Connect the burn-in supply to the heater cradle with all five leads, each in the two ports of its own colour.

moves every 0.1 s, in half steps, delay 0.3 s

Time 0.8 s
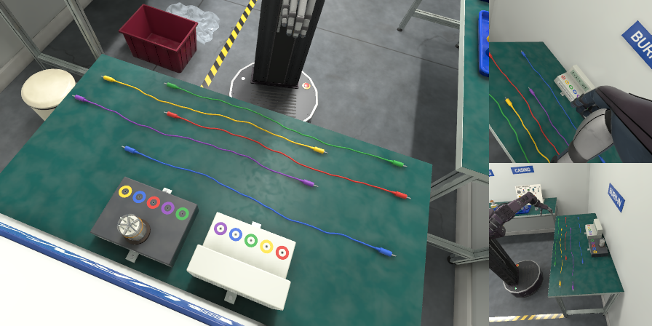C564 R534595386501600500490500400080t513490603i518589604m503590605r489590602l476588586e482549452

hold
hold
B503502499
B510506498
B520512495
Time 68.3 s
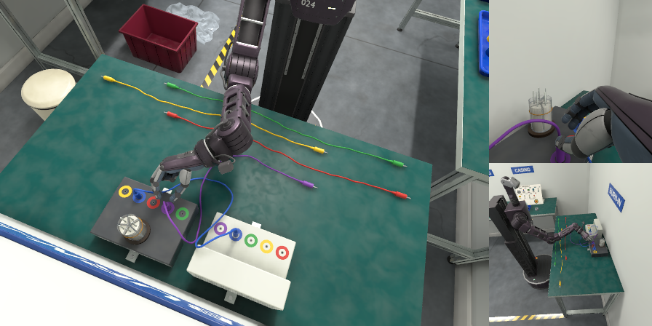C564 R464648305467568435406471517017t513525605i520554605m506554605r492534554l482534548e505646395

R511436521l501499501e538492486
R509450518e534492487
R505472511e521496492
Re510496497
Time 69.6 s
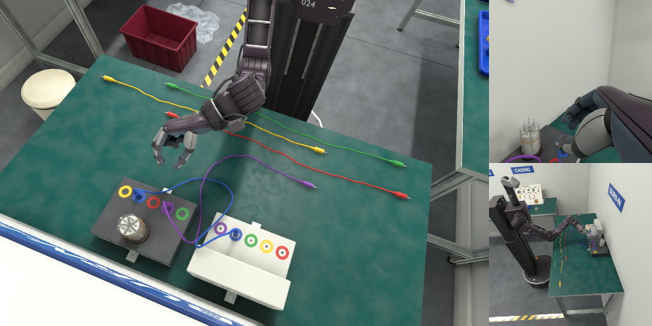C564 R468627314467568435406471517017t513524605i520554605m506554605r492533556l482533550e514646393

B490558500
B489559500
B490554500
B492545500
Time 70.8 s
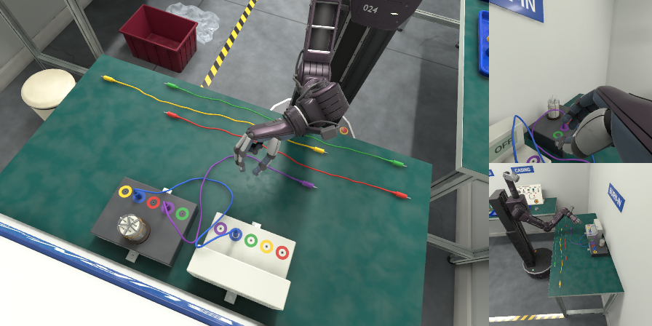C564 R508627312467568435406471517017t513524605i520554605m506554605r492533556l482533550e554646391

hold
R507504505503490501500
R515510508504480500500e482518522
R519514511507464501500e464526536
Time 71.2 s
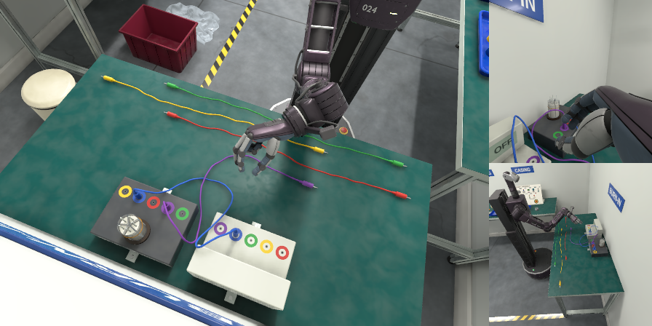C564 R508627312467568435406471517017t513524605i520554605m506554605r492533556l482533550e554646391

R519516511513450503500e454528541
R520516512514438506500e441526548
R522516512516430505500e425520551
R524518512517428507500e416512551
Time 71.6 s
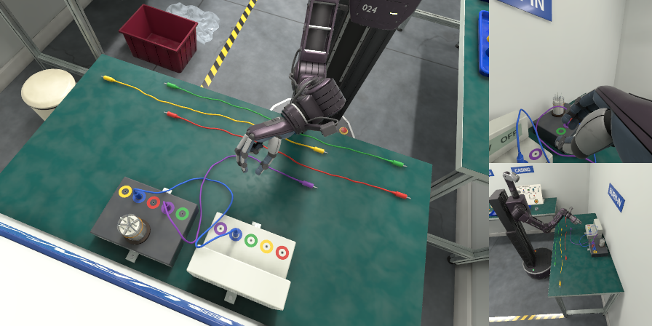C564 R510629313474570433405470506017t513524605i520554605m506554605r492533556l482533550e551648394

R524520512518426509500
R529522512517426512500
R530522512518426513500
R535526512519428515500
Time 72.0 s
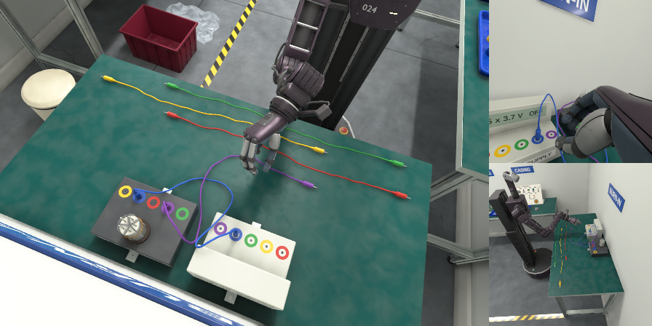C564 R515633315500576435413469463017t513524605i520554605m506554605r492533556l482533550e539652403

R539530514522430518500e411462527
R552542519528436524500e403446522
R561552523534448528500e412438508
R560556521535474525500e450452489
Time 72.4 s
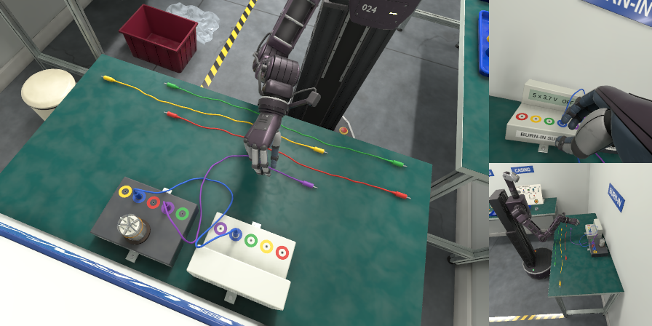C564 R521638317521584450443469424017t513524605i520554605m506554605r492533556l482533550e525651410

R554550518532500520500e478466475
R549544513530514516500e482458464
R547540512527520513500e462422456
R543546514525522510500e453396447
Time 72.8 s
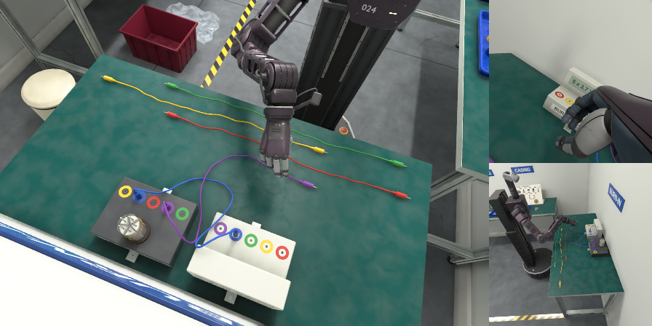C564 R532648322517596478477482404017t513524605i520554605m506554605r492533556l482533550e509640411

R536548518521524507500e463396449
R530546516e484432463
R524532512e495466480
R516518510502500499500
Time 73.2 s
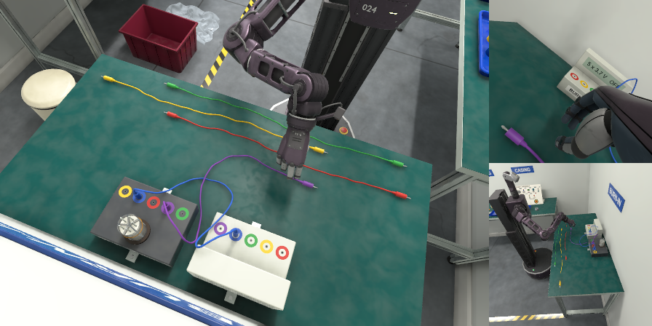C564 R540657325507599493465496406017t513524605i520554605m506554605r492533556l482533550e503624402

hold
R504500503
hold
hold
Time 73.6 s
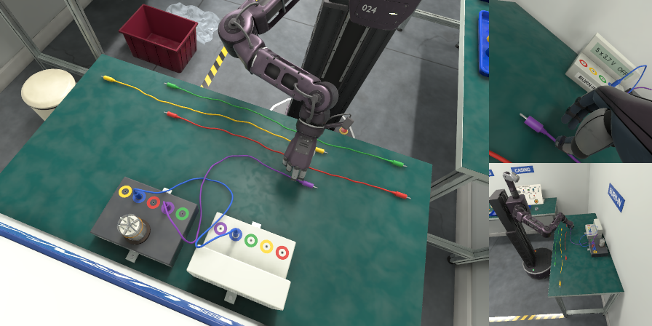C564 R544663327506600497461500408017t513524605i520554605m506554605r492533556l482533550e502620399

hold
R511504495
R520510490e511496486
R528514484e517490476
R529518483e517484471
R529524483e520490472
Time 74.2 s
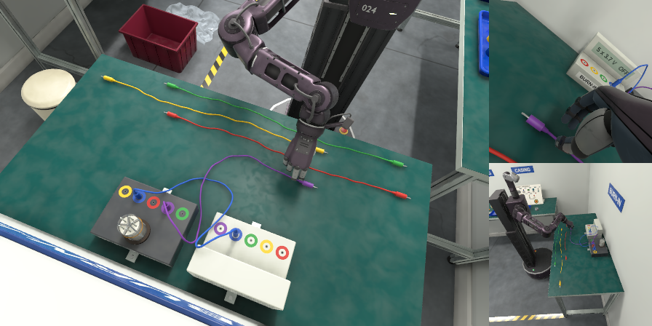C564 R544663327507600497461500408017t513524605i520554605m506554605r492533556l482533550e503620399

R525532487500498500500e519500479
R516532492
R508530498
R503524501
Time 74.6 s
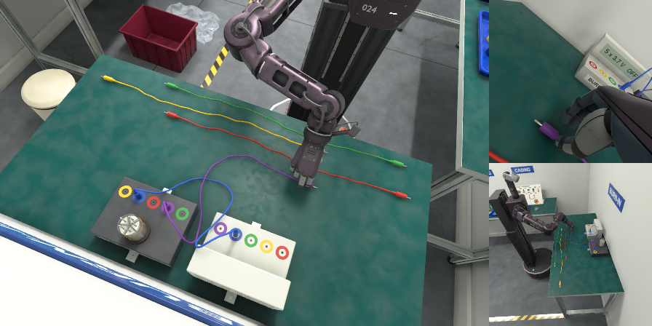C564 R549667324506600497461500408017t513524605i520554605m506554605r492533556l482533550e506618394

R503516501
R502508499
hold
hold
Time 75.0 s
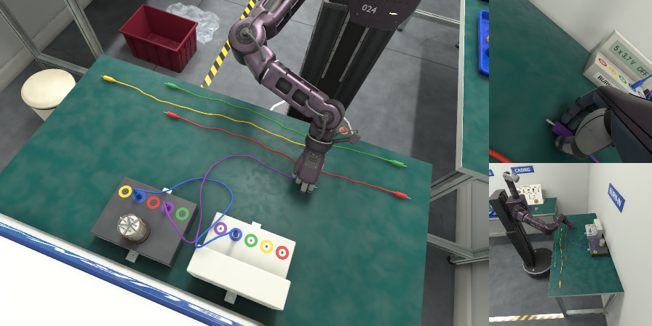C564 R551673323507600498462500408017t513524605i520554605m506554605r492533556l482533550e508620393

Rt500506500i500495500m500496501
hold
Ri500495500m500496500
R502506504t500501500i500495500m500495500
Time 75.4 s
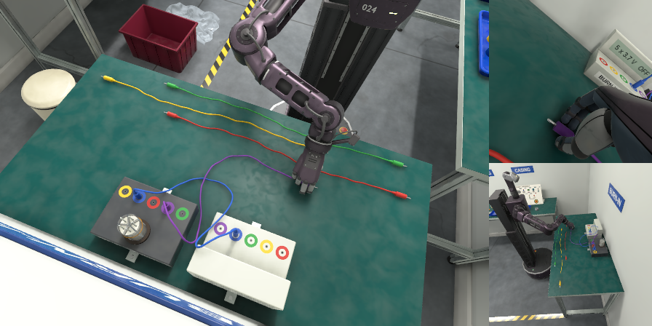C564 R551673323507600497462500408017t513524605i520554605m505553605r492533556l482533550e508620393

Rt501507498i500498499m500498499
Rt502516494i499494497m499494497r500500498l500501499
Rt503525490i498490496m499491496l500500498
Rt503525489i498489495m499490495r500500497
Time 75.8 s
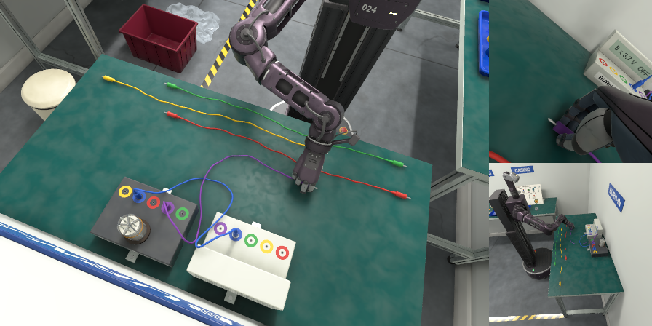C564 R551673322507600497462500408010t513527605i520550606m506550605r492533556l482533550e508620393

Rt503523490l500500498
Rr500500498l501500498
Rr500500498
Rr500500498l500500498
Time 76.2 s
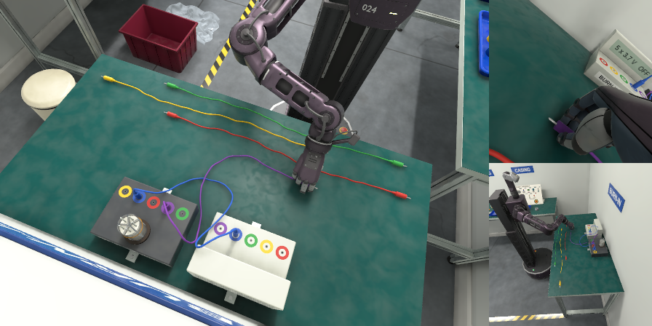C564 R551673323507600497462500408007t513530604i520550605m505550605r492533553l482533548e508621393

hold
Rr500500498l500500498
hold
Rr500500498l500501499
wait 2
R501502502
R501492502i497488496r499501499l500501499
R501476502
R496448502e485458492
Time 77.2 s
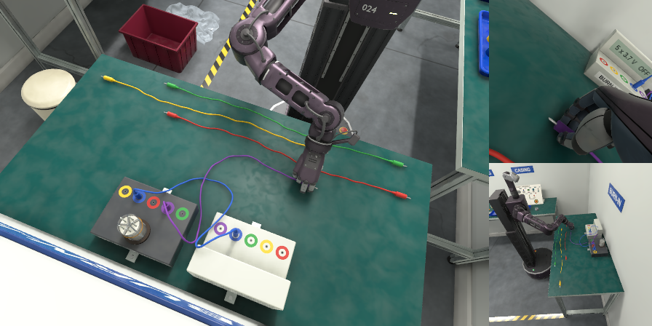C564 R551673323507600497462500408007t513530604i520550605m505550604r492533549l482534544e508621393

R494426505499498503500e475432490
R485410510495490516500t502522490r500501499e470424495
R474406515489478532500e470434504
R464410509483466547500e471440510
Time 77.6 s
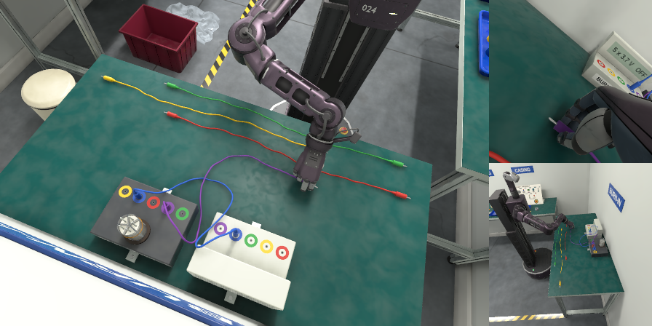C564 R551669323507600497462500408007t513530604i519550605m505550604r491534548l482535543e507618393

R455418500479460556500
R447430484477456561500
R443442471478456563500
R437452460478456563500
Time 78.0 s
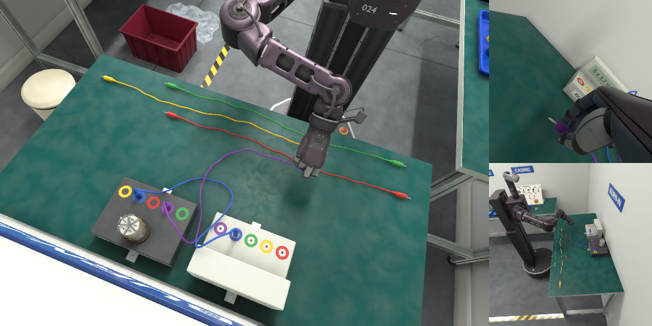C564 R546652324490599491474489404007t512530604i519550605m505550604r491535547l482535543e502605393

R435460455477456561500
R434464453477456561500
R433466451477456561500e479480529
R433466451477456561500e480482528
